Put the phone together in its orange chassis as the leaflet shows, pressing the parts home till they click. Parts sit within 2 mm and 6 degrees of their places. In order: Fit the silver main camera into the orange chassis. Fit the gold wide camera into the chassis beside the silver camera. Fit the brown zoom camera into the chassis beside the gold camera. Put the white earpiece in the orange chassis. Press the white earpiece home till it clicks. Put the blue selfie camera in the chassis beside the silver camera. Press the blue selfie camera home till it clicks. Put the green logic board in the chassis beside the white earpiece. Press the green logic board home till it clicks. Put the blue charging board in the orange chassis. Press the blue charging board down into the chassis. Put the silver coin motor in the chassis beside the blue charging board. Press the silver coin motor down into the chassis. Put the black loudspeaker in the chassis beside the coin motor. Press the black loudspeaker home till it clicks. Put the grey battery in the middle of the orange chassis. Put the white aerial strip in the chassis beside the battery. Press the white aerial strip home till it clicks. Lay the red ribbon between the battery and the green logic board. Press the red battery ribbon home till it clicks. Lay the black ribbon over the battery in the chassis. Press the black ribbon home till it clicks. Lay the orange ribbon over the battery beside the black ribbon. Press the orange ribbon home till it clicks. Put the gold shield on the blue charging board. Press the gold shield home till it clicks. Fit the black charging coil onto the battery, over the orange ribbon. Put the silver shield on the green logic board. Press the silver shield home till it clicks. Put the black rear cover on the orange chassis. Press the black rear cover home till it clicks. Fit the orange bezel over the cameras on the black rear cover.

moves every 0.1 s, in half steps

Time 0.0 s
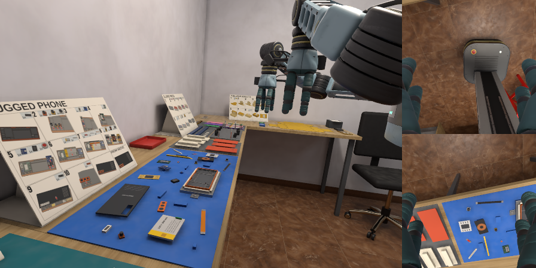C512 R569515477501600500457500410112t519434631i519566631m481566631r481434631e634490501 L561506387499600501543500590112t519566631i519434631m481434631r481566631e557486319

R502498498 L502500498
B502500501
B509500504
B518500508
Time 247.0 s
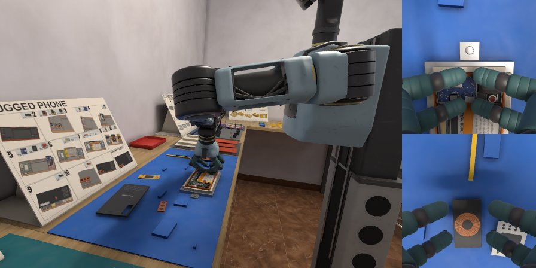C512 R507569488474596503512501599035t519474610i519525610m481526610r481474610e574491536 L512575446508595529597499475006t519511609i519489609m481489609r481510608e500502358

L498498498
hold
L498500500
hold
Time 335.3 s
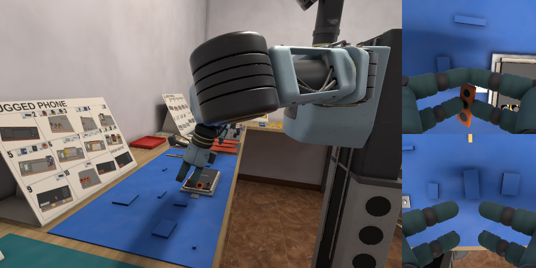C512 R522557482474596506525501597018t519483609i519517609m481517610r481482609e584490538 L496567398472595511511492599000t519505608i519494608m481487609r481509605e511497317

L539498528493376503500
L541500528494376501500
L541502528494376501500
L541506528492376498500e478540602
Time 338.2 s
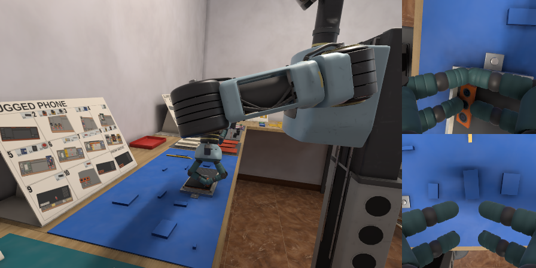C512 R522557482474596506525501597018t519483609i519517609m481517610r481482609e584490538 L510572407498595469401501511000t519505608i519494608m481487609r481509605e502508348

hold
hold
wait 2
L502506498
L502510498
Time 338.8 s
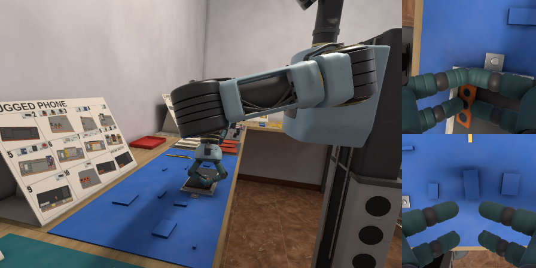C512 R522557483474596506525501597018t519483609i519517609m481517610r481482609e584490538 L510572407498595469401501511000t519505608i519494608m481487609r481509605e502508348

L502512498
hold
hold
hold
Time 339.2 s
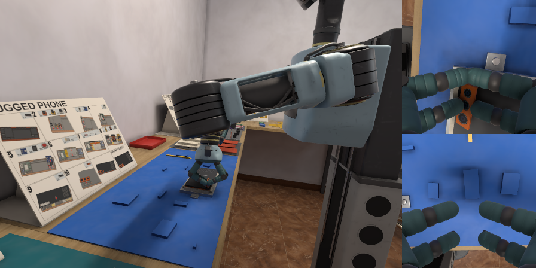C512 R522557482474596506525501597018t519483609i519517609m481517610r481482609e584490538 L510573407498595469401502511000t519505608i519494608m481487608r481509604e502509348

L500504498
L502502498t500496497
Lt500500498i500502497m500505497r500500501
Lt500509500i500493500m500498499r500506503
Lt500512501i500487501m500494501r500510505
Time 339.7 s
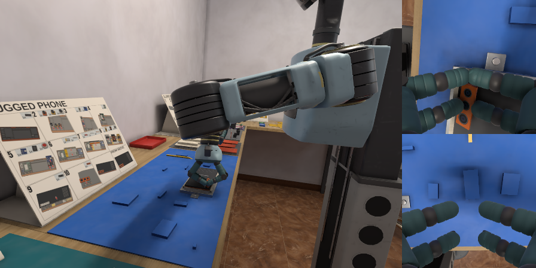C512 R522557482474596506525501597018t519483609i519517609m481517610r481482609e584490538 L510573407498595469401502511000t519507607i519493607m481487608r481511605e502509348

Lt500513502i500487502m500493502r500510505
L500500498m500492502
Lm500495502r500506503
Lm500498500r500506503
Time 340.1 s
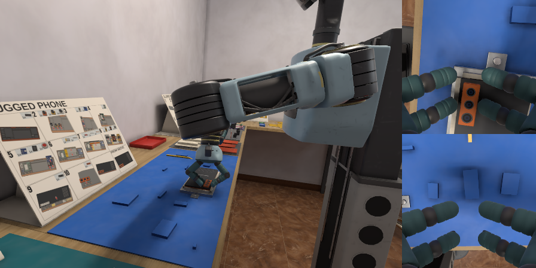C512 R522557483474596506525501597018t519483609i519517609m481517610r481482609e584490538 L510573407498595469401501511023t519520609i519481609m481479609r481518607e502509349

L498498498m500501500r500506503
L500496498m500501500
L500492498r500506504
L500488498
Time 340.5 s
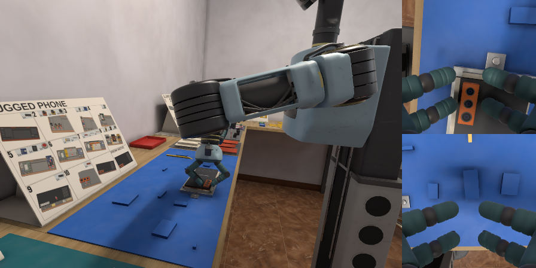C512 R522557483474596506525501597018t519483609i519517609m481517610r481482609e584490538 L510573407498595469401501511023t519520609i519480609m481480609r481522610e502509349

L500486498t500495500i500505500m500505500r500497502
L502488498r500494499
Lt500495500i500505500m500505500r500493498
L504494499t500495500i500505500m500505500r500493498
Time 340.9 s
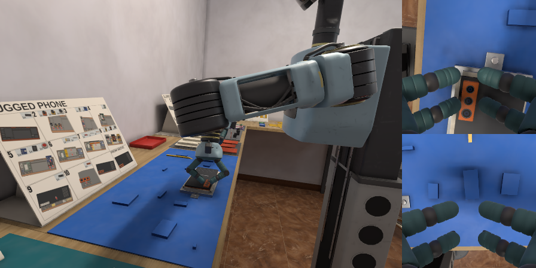C512 R522557483474596506525501597018t519483609i519517609m481517610r481482609e584490538 L510571407498595469401501511015t519515609i519484609m481484609r481518610e501508348

L502496500t500495500i500505500m500505500r500494499
L502496500t500495500i500505500m500505500r500495500
L502498500t500495500i500505500m500505500r500495500
Lt500495500i500505500m500505500r500495500
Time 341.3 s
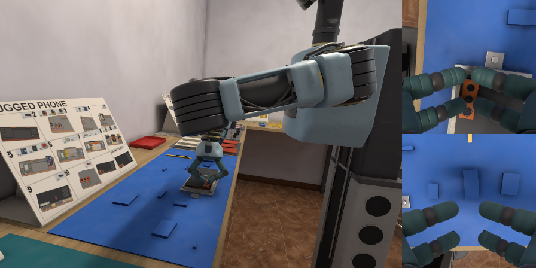C512 R522557483474596506525501597018t519483609i519517609m481517610r481482609e584490538 L510571407498595469401501511002t519509609i519490609m481490609r481511609e501508349

L502502498t500495500i500505500m500505500r500495500
Li500505500m500505500r500495500
L502506498r500495500
L502512498t500497498i500503498m500503498r500497498
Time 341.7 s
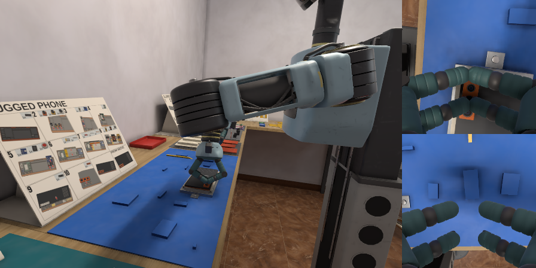C512 R522557483474596506525501597018t519483609i519517609m481517610r481482609e584490538 L511571407498595469401501511000t519506610i519493610m481494610r481507610e501508349

L502518498t500495496i500507495m500506495r500494495
L502516498t500492494i500510492m500509492r500491492
Li500510492m500509493
Li500510492
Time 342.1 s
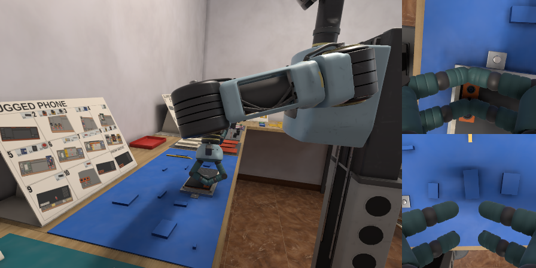C512 R522557482474596506525501597018t519483609i519517609m481517610r481482609e584490538 L511573407498595469401501511000t519504609i519494609m481495607r481506607e502509349

Lm500508495
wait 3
L500504500
hold
L502504502
hold
L501504504
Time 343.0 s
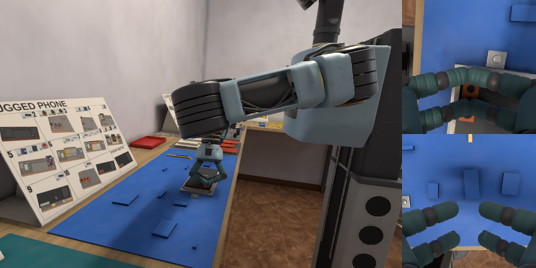C512 R522557482474596506525501597018t519483609i519517609m481517610r481482609e584490538 L511573408498595469401501511000t519504609i519494609m481496607r481506607e502509349

L502508502
L500514498
Lr500492496
hold
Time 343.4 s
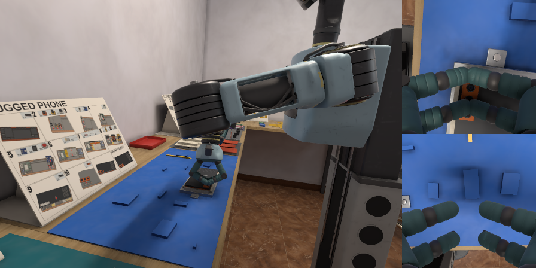C512 R522557482474596506525501597018t519483609i519517609m481517610r481482609e584490538 L511573408498595470401501511000t519504609i519494609m481496606r481506606e502509349

hold
L500506498
L502502500
L501500504
L501502506
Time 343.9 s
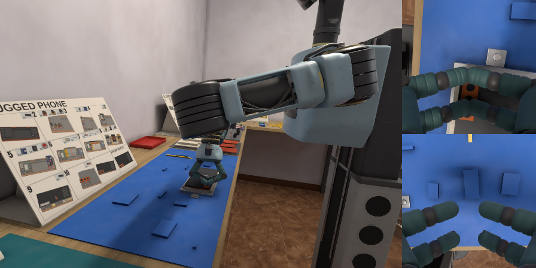C512 R522557482474596506525501597018t519483609i519517609m481517610r481482609e584490538 L511573408498595470401501511000t519504609i519494609m481495607r481506606e502509349

hold
L498504502
L496504497
L495504495
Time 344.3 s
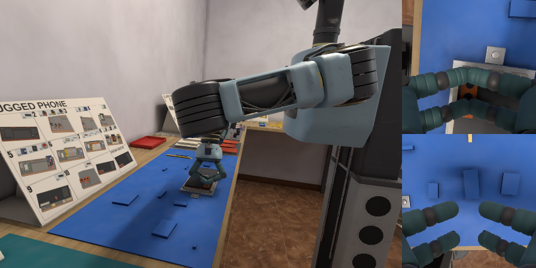C512 R522557482474596506525501597018t519483609i519517609m481517610r481482609e584490538 L510572409498595469401501511000t519504609i519494609m481495607r481505607e502509350

L496504491
L498504489
L504504489
L508504489
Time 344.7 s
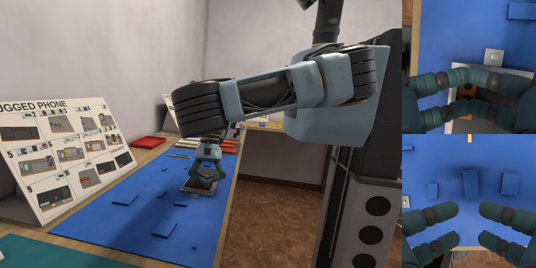C512 R522557483474596506525501597018t519483609i519517609m481517610r481482609e584490538 L510572408498595469401501511000t519504609i519494609m481495607r481505607e502509349

L509504494
L511504498
L508504502
L507504503
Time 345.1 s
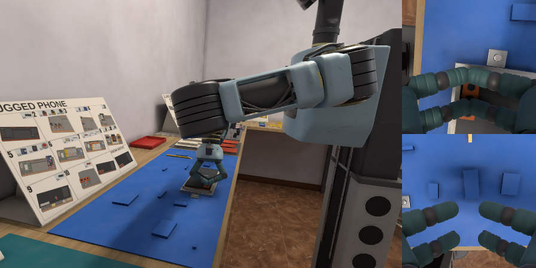C512 R522557482474596506525501597018t519483609i519517609m481517610r481482609e584490538 L511572408498595469401501511000t519504609i519494609m481495607r481506607e502509349

L503504505
L501504506
L498510502
L496514497
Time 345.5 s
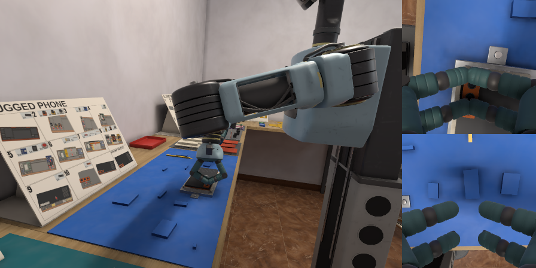C512 R522557482474596506525501597018t519483609i519517609m481517610r481482609e584490538 L511573409498595469401501511000t519504609i519494609m481495607r481505607e502509350

hold
L497514493
hold
hold
hold
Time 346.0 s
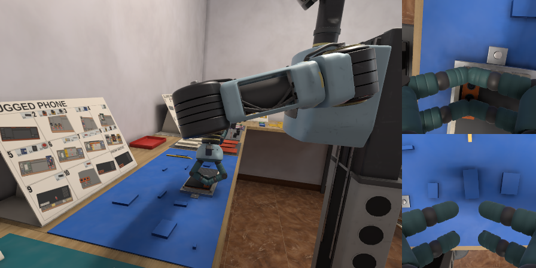C512 R522557483474596506525501597018t519483609i519517609m481517610r481482609e584490538 L511573409498595470401501512000t519504609i519494609m481495606r481505606e502509350

L500508498r500493497
L500504500
L498502502
L494504501
L494504497498500502500
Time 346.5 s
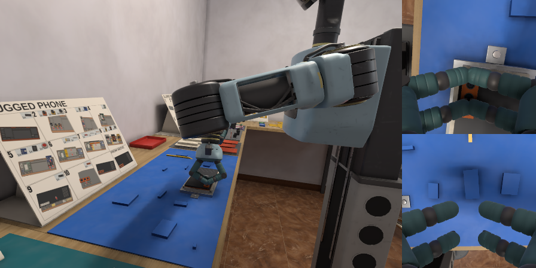C512 R522557482474596506525501597018t519483609i519517609m481517610r481482609e584490538 L511573409498595470401501512000t519504609i519494609m481495606r481505606e502509350

L497504493
L502504490
L506504491
L510504492
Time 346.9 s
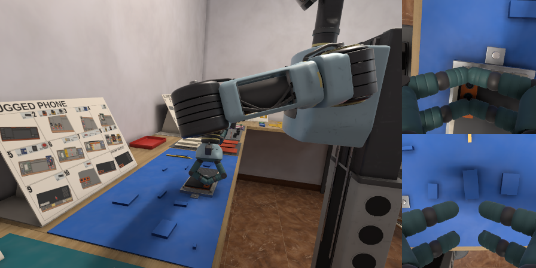C512 R522557483474596506525501597018t519483609i519517609m481517610r481482609e584490538 L510573409497595469401501512000t519504609i519494609m481495607r481505607e502509350

L511504496
L510504500
L507504503
L503506507
